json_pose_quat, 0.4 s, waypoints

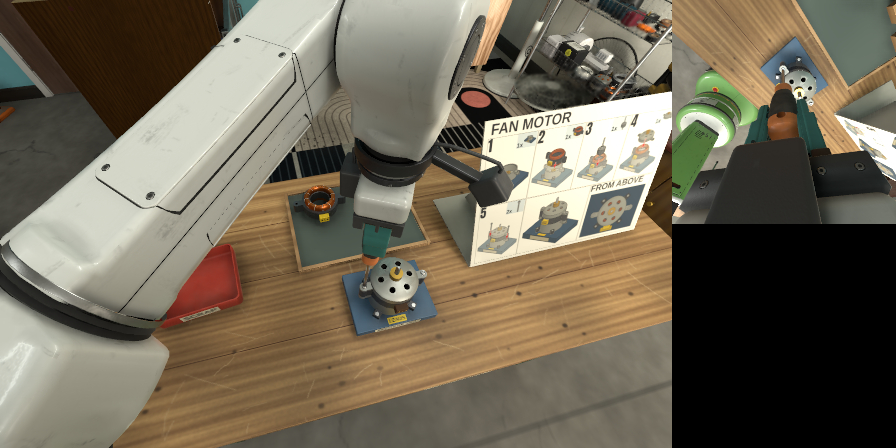R 696 88 263, -1 -1 -100, 89 -46 0, 31. Base. Head -12 56. Camera 512 181 578, 55 -11 -83, -20 -98 0
{"arm": {"position": [0.696, 0.088, 0.263], "rotation": [0.002, 0.854, 0.521, -0.008], "gripper": 0.031}, "base": [0.000, 0.000, 0.000], "head": [-0.204, 0.973]}

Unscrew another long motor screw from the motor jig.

{"arm": {"position": [0.698, 0.088, 0.264], "rotation": [0.009, 0.604, 0.797, -0.003], "gripper": 0.000}, "head": [-0.203, 0.973]}
